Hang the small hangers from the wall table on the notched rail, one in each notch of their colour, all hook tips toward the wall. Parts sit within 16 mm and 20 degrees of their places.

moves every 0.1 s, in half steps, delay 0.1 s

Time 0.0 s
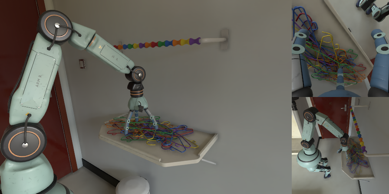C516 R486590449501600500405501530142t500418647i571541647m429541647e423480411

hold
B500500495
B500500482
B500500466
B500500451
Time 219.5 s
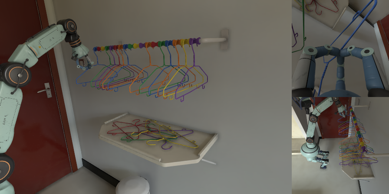C516 R413524517520590539419493558000t500491632i504505633m493504633e361518434

R500500500t500516487m520488479
Rt500510491i487490484m514491485
R498502502t500499498i500498495m501499495
Rt500492500i511504499m492504499
R498500502t500490502i512505501m490505501
Rt500491502
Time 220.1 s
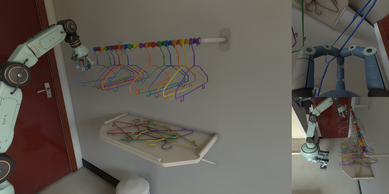C516 R412524518520590539419493558008t500486631i509506631m490506631e360518434

R500502502t500497501
R498500502i502501500
R495486495
R494470483
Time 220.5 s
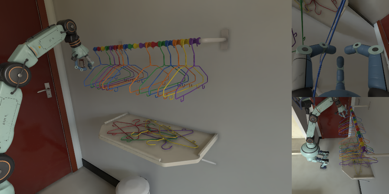C516 R412524518520590539419493558022t500481633i516510633m484509633e360518434

R501464464499500504500
R511466445497502508500
R529484419496504512500
R542508399498504514500
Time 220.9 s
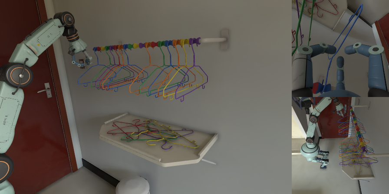C516 R413517508517591538420491559022t500481633i516510632m484509633e362519435

R541522388500508516500
R539532388502510516500
R541542392504512515500
R542546397504516513500
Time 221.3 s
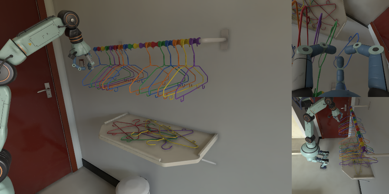C516 R422523485509592539425480563022t500481633i516510632m484509633e357514423

R544552399505518511500
R545560403503520508500
R549566406503524506500
R552572412503526504500
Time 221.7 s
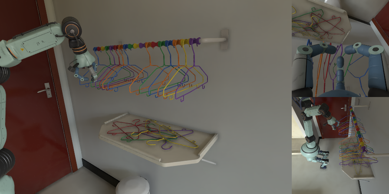C516 R432535463507590542436471572022t500481633i516510632m484509633e350512419

R554578425502528502500
R557584439500532498500
R562588458501538494500
R566592475499542492500
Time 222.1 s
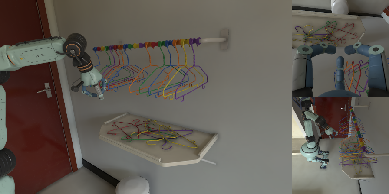C516 R444553447516589543454468583022t500481633i516510632m484509633e349512419

R570592493497542490500
R572592508497542490500
R572592518500542488500
R571590524500542488500
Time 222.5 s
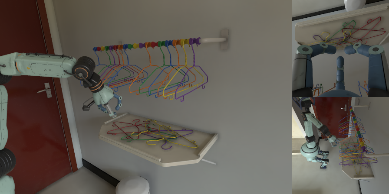C516 R460573445534587535481470594022t500481633i516510632m484509633e352512419

R573588530502542488500
R574586534506540489500
R577584543512538489500
R580578551515536492500
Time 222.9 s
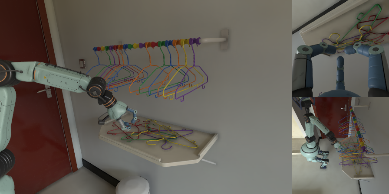C516 R476592451549583525508468594022t500481633i516510633m484509633e362515421

R582566565520532499500
R581548575524524505500
R573538574524518513500
R557532568520510519500
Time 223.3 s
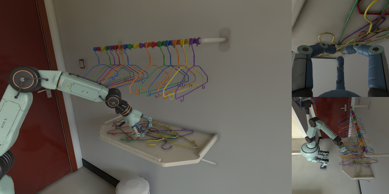C516 R494605463553581525529455585022t500481633i516510633m484509633e379523427

R537526553514504518500
R522520535508502513500
R510510519503500508500
hold
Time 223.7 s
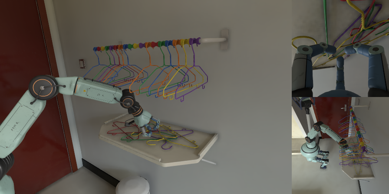C516 R501610473544585530538452579022t500481633i516510633m484509633e393533430

R500500502
hold
hold
hold
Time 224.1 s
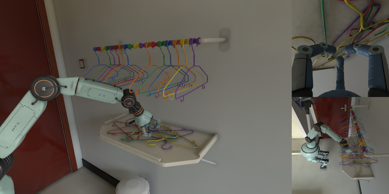C516 R501610473543585531538452579022t500481633i516510633m484509633e394534431

R502500500502500500500
R506502503504500503500
R513506506503500506500
R518512513503500510500
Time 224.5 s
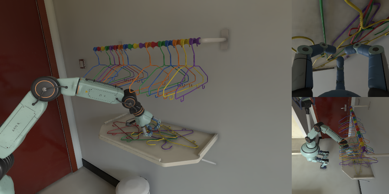C516 R502610474542585532538452579022t500481633i516510633m484509633e395534431

R520520519500498516500
R518522517497498520500
R517524512495498524500
R511520508495498522500
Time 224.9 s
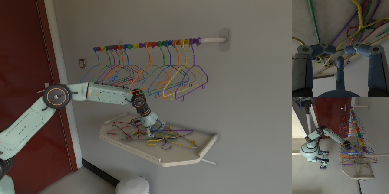C516 R506615477530590531544458580022t500481633i516510633m484509633e403543432

R507516505494500517500
R504510503494500511500
R502508502497500508500
hold
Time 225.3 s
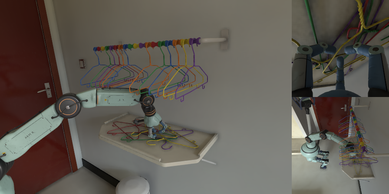C516 R507618478519594528548467581022t500481633i516510633m484509633e412555434

R500502500500500502500
hold
hold
Rt500506500i496497500m504498500
hold
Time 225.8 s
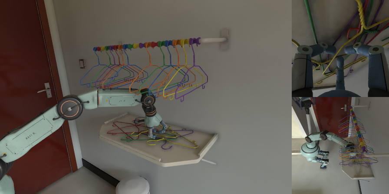C516 R507618478517595527548468581022t500481633i516510633m484509633e413557434

Ri496497500m505497500
Rt500505500i496498500m505497500
Rt500505500i496498500m505497500
Rt500505500i495498500m505497500
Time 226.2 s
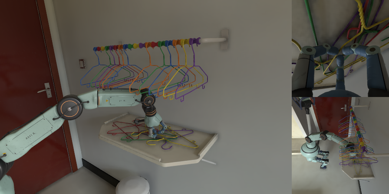C516 R507618478517595527548468581010t500488633i512507633m488507633e413557434

Rt500505500i495498500m505497500
Rt500500499i495497499m505497499
Ri495496499
Rt500505496i495496495m505496495
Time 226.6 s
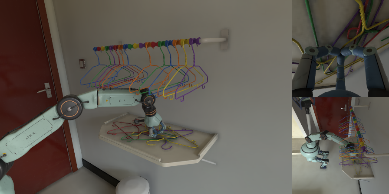C516 R507618478518595527548468581003t500491634i508506634m493505634e413557434

hold
R500498502502500500500t500507497i495497495m505496495
R499494504504500501500i495496495m506495495
R497490504506502499500t500507496i494495494m507495494
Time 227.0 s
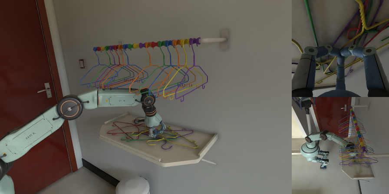C516 R507618478517594528548467581002t500491633i507505633m493505633e413557434

R495486507508502497500i493494493m507494493
R494482511515502496500
R494480515521504495500t500508495i492493492m509493492
R489480519528506490500
